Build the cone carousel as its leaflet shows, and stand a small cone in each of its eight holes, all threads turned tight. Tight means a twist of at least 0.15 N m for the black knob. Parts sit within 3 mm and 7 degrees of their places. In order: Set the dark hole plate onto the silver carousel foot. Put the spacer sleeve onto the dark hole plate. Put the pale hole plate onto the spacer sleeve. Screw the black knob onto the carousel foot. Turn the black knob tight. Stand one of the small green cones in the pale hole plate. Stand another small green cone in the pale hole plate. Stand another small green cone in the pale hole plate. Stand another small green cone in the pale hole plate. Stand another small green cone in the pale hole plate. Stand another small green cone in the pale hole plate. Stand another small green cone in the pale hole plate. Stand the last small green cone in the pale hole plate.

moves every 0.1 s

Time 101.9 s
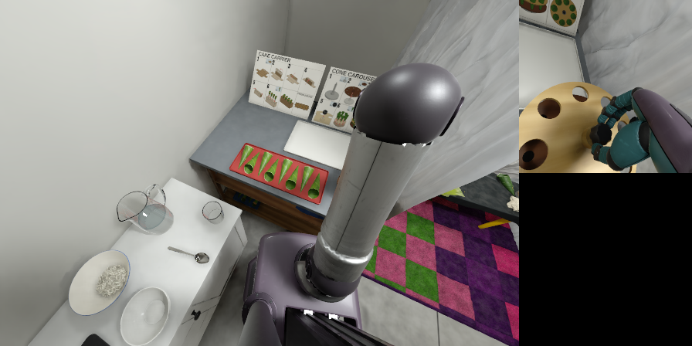C558 R622653337500600500590500543027t514525624i523567625m507568625r490541566l479539560e547536293 E508558

R500499499501503500500t501501500i500501500m499500500
R500499499500503500500t502508498i500498499m500498499r500500499l500500499
R500500498500504500500t502516496i499496498m500495498r500500497l500500497
R500500499500514500500t502518495i499492498m500493497l501500497
R501500499500528501500m500492497r500500497
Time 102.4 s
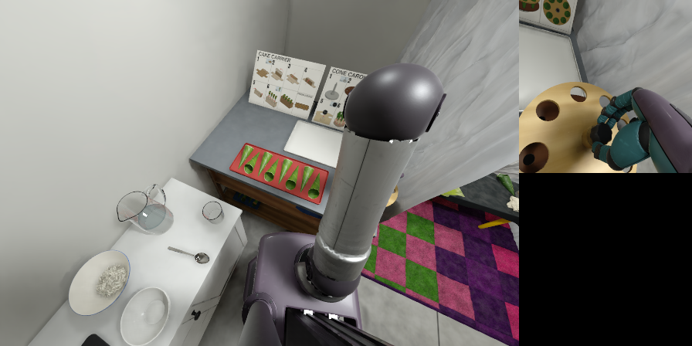C558 R622653337500600500592500539025t515527624i524567625m506567625r490541564l478539558e544537295 E508558

R501499499500541500500r500500497l501501498
R500499499500553500500t501516496l500500498
R500499500500562499500r500500497l500500498
R500499500500567499500m499493498l500500498
R500499500500569499500r500501497l500501498
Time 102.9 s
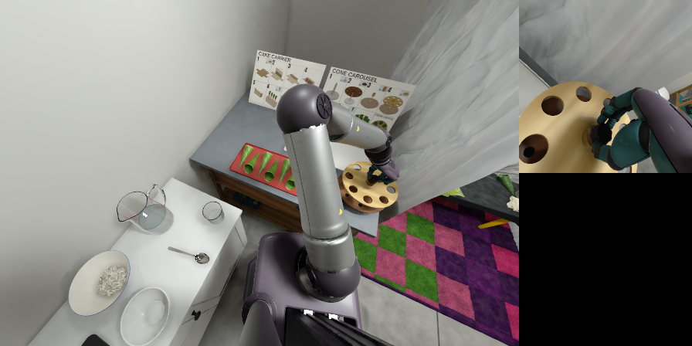C558 R622653336500600500594501465024t515527624i524566625m506567625r490541559l479540554e523558317 E508558

R500499499500570500500
R501500499500571500500
R501500498500571501500i499492498r499501498l500501498
R500500498500570501500
R500500498500570502500
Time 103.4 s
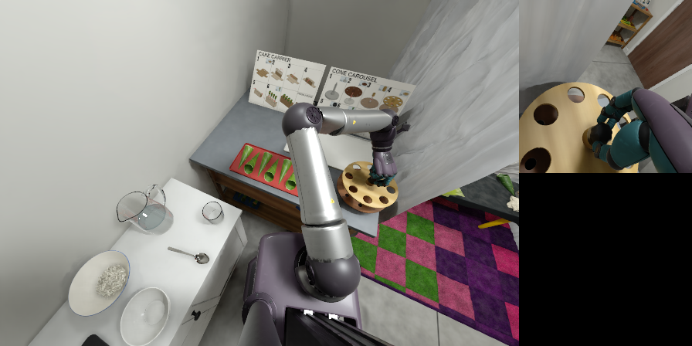C558 R622653337501600501531500405024t515528624i524567625m506567625r490542557l478541552e532578332 E508558

R500500498500568502500t501512497i499493498m500494498r500501499
R500500498500551502500t500505499i499498499m500498499r500501500
R500500498500531501500t500499500i500501500m500501500r500500501l500500501
Rt500498500i500503500m500503500
Rt500496500i500505500m500505500
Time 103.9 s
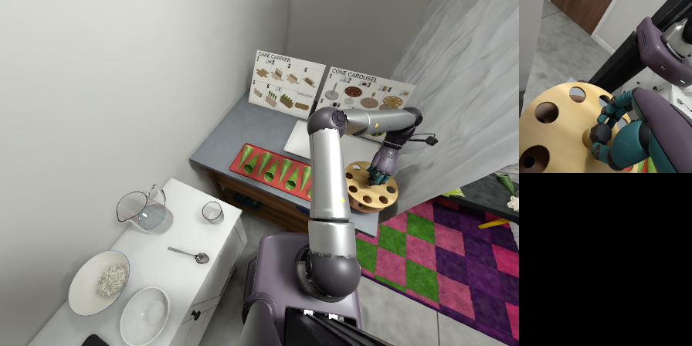C558 R621653336500600499458500409028t515525624i524568625m506568625r490542557l478541552e549583335 E508558

hold
R500499499m500502500
Rt500498500m500501500r500498503l500500501
Ri500501500r500499504l501497503
R500499499500489500500l501499503
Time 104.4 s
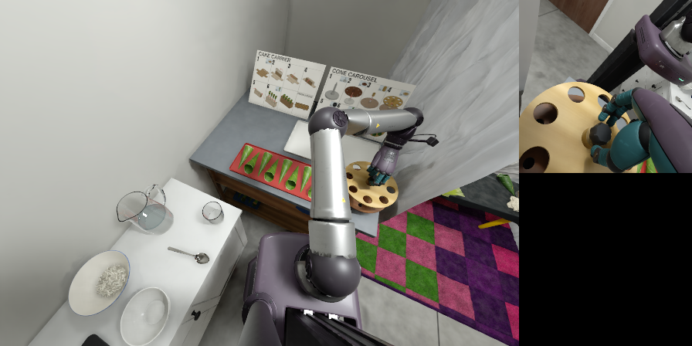C558 R622653336500600500457500410035t515522624i524572625m506572625r490541559l478540553e549583335 E508558

R500500499500468500500r500500502e473496498
R500500499500447500500r500500502l500500502
R499499499500434500500r500500502
R499498499500429500500r500500502l500500502
R500498499499427500500r500500502e445468474
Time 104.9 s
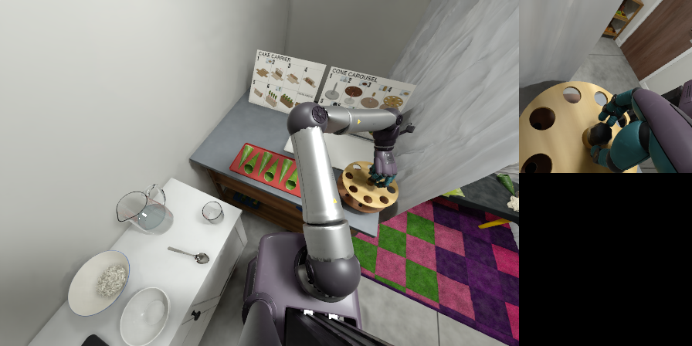C558 R622653336499600501532501405036t515521624i524573625m506573625r490541563l478540557e533577332 E508558

R500498499499426499500r500500502l500500502
R500499500499426499500r500500502
R499499499500426499500
R499500499500426499500r500499501l501500501
R500500498500431499500
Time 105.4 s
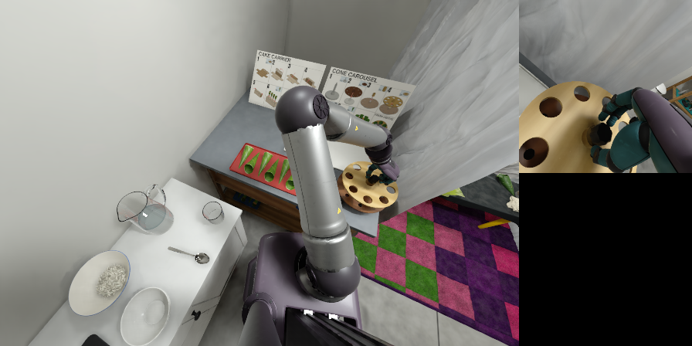C558 R622654336498600500598502479036t515521624i524573625m506573625r490540566l478539559e524557316 E508558

R500500499500442498500
R500500499501452498500
R499499500501458499500t500501500
R500498499501469499500t500505500i500496500m500496500
hold
